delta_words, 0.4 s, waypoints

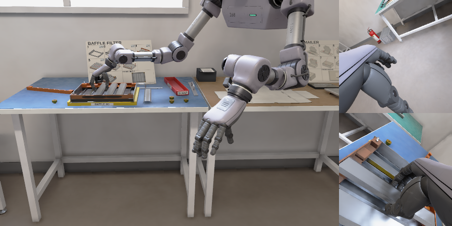R -369 396 1455, 0 100 0, -100 0 -5, 38, tips 15 20 125, 23 73 125, 5 73 125, -11 40 66, -27 38 59. L 125 339 680, 0 100 0, 84 0 54, 96, tips 15 12 123, 26 -105 124, 5 -106 125, -16 -106 122, -40 -102 103. Base. Camera 1225, 0 34 94, 100 -1 0

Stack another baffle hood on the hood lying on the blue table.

R right 1 up 3 close 17t501513498i500495499m500494499r500500495l500500497 L down 1 B499500500
